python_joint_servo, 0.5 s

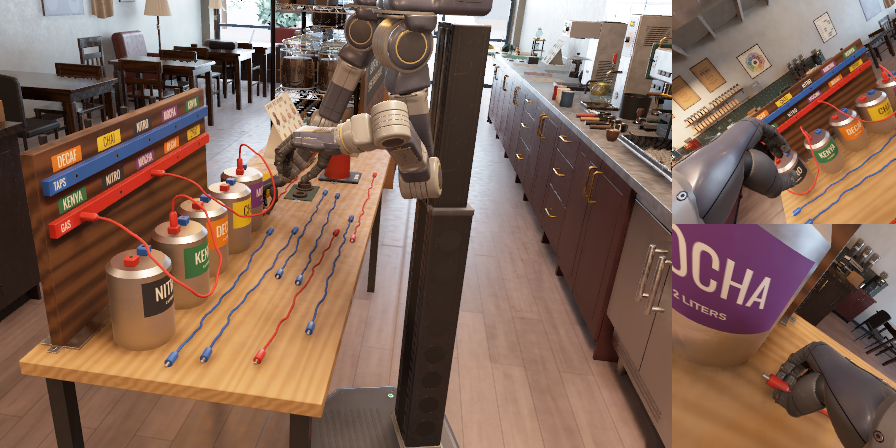R joints 29 23 68 43 26 -51 -93, 355 -511 15, 9 6 -99, 95 -31 7, 11, tips 15 34 124, 22 61 126, 3 60 125, -13 55 122, -28 57 109. L joints 7 -13 61 127 83 -105 -58, 291 275 397, 37 -31 -87, -78 41 -48, 26, tips 15 -26 124, 21 -68 125, 4 -67 125, -13 -68 121, -27 -69 109. Torso joints 826. Base. Camera 358 1385 734, -13 -92 -37, -99 12 4
right.servo_j([0.510, 0.406, 1.189, 0.753, 0.446, -0.886, -1.624])
right.gripper.move(0.011)
right.move_thumb(0.015, 0.034, 0.124)
right.move_index(0.022, 0.061, 0.126)
right.move_middle(0.003, 0.060, 0.125)
right.move_ring(-0.013, 0.055, 0.122)
right.move_little(-0.028, 0.057, 0.109)
left.servo_j([0.118, -0.226, 1.062, 2.220, 1.451, -1.825, -1.005])
left.gripper.move(0.026)
left.move_thumb(0.015, -0.026, 0.124)
left.move_index(0.021, -0.068, 0.125)
left.move_middle(0.004, -0.067, 0.125)
left.move_ring(-0.013, -0.068, 0.121)
left.move_little(-0.027, -0.069, 0.109)
torso.move(0.826)
base.move(0.000, 0.000, 0.000)

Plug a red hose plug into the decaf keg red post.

right.servo_j([0.393, 0.303, 1.211, 0.998, 0.504, -1.031, -1.514])
right.gripper.move(0.000)
right.move_thumb(0.018, 0.062, 0.112)
right.move_index(0.020, 0.044, 0.119)
right.move_middle(0.004, 0.052, 0.122)
right.move_ring(-0.012, 0.054, 0.121)
left.servo_j([0.121, -0.228, 1.064, 2.221, 1.455, -1.827, -1.006])
left.move_index(0.021, -0.067, 0.126)
left.move_little(-0.028, -0.069, 0.109)
